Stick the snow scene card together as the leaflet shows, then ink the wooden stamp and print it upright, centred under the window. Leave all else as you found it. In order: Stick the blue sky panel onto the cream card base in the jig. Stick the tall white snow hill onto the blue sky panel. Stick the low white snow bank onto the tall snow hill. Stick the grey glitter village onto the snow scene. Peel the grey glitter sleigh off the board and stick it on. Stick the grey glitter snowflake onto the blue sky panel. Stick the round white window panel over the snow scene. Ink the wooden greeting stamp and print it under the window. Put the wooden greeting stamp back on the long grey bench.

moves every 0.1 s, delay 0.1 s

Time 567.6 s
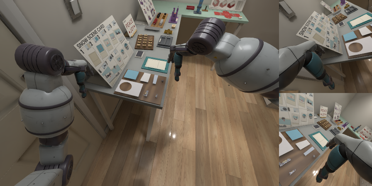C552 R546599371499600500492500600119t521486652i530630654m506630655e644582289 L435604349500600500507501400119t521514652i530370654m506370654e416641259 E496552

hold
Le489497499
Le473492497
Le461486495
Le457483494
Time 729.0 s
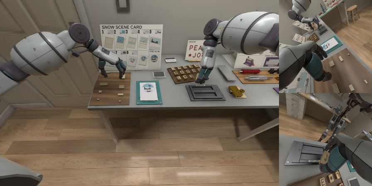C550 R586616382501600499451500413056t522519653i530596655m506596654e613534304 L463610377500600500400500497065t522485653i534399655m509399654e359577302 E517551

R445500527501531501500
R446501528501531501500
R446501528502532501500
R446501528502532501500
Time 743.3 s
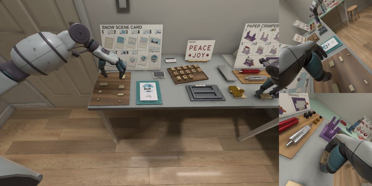C550 R689634362500600500600500500056t522519653i529596655m506596655e657533255 L463610377500600500400500496065t522485653i534399655m509399654e359577302 E517551

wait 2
Rt500512499i500493499m500495499
Rt500503500i500498500m500499500
Rt500499500i500501500m500501500
hold
Rt500499500i500501500m500501500
Ri500501500m500501500
Rt500497500i500504500m500504500
Rt500493500i500507500m500507500
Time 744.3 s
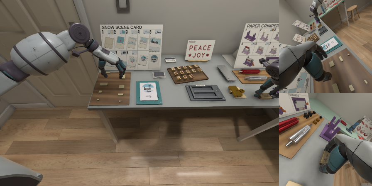C550 R689634362500600500600500500061t522516653i529598655m506598655e657533255 L463610377500600500400500496065t522485653i534399655m509399654e359577302 E517551

Rt500494500
Rt500497500
hold
hold
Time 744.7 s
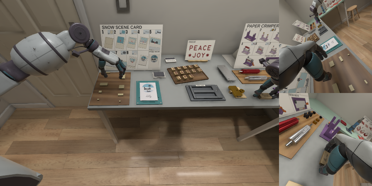C550 R689634362500600500600500500073t522511653i529605655m506605655e657533255 L463610377500600500400500496065t522485653i534399655m509399654e359577302 E517551

R500499500
R500495500
R500490500
R500482500
R499474499
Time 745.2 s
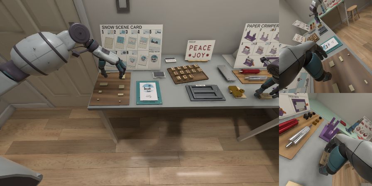C550 R689631362500600500600500500073t522511653i529605655m506605655e657532255 L463610377500600500400500496065t522485653i534399655m509399654e359577302 E517551

R497465498
R493460495
R488460491
R485464488
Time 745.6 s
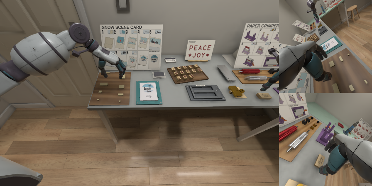C550 R687615360500600501600500500073t522511653i529605655m506605655e660525248 L463610377500600500400500496065t522485653i534399655m509399654e359577302 E517551

R484472487e504485485 Le500500500
R487481489
R492491494
hold
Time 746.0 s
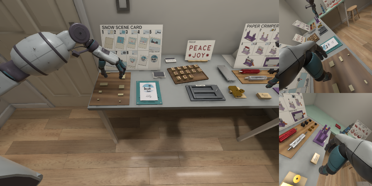C550 R682607356501600501600499500073t522511653i529605655m506605655e661521244 L463610377500600500400500496065t522485653i534399655m509399654e360577302 E517551

hold
hold
hold
hold
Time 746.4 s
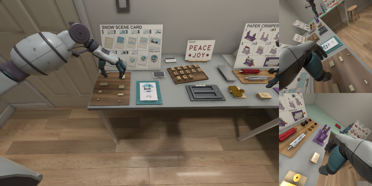C550 R681607355500600500600500500073t522511653i529605655m506605655e661521243 L463610377500600500400500496065t522485653i534399655m509399654e359577302 E517551

hold
hold
hold
hold
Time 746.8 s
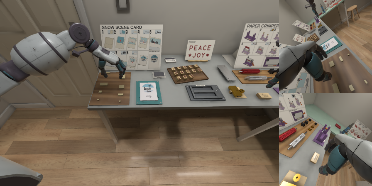C550 R682607355500600500600500500073t522511653i529605655m506605655e661521243 L463610377500600500400500496065t522485653i534399655m509399654e359577302 E517551

hold
hold
hold
hold
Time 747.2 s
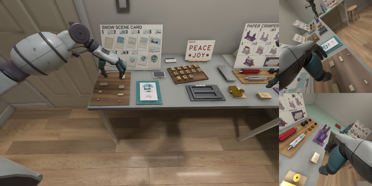C550 R682607355500600500600500500073t522511653i529605655m506605655e661521243 L463610377500600500400500496065t522485653i534399655m509399654e359577302 E517551

done
